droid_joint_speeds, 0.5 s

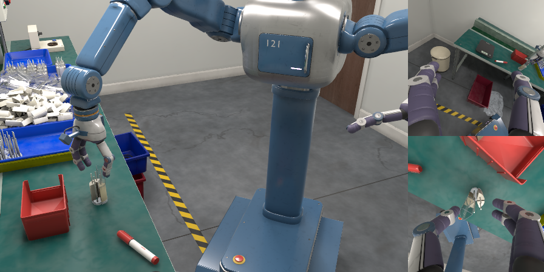R joints 123 19 69 -13 -52 91, 629 -375 107, -1 0 -100, -16 -99 0, 58, tips 0 -38 145, 12 38 146, -12 38 146. L joints 172 72 117 -36 -15 64, 588 292 282, 70 -55 -46, -46 -84 30, 126, tips 0 75 145, 12 -74 147, -12 -74 147. Torso joints 670. Camera 1336 231 668, -81 -34 -47, -39 92 0

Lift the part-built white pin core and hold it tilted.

[-0.20, -0.02, -0.06, 0.06, 0.13, -0.03, 0.60, 0.000, 0.009, 0.000, 0.000, -0.006, 0.000, 0.000, -0.006, 0.000, 0.00, 0.00, 0.00, 0.00, 0.00, 0.00, 0.00, 0.000, 0.000, 0.000, 0.000, 0.000, 0.000, 0.000, 0.000, 0.000, 0.000]
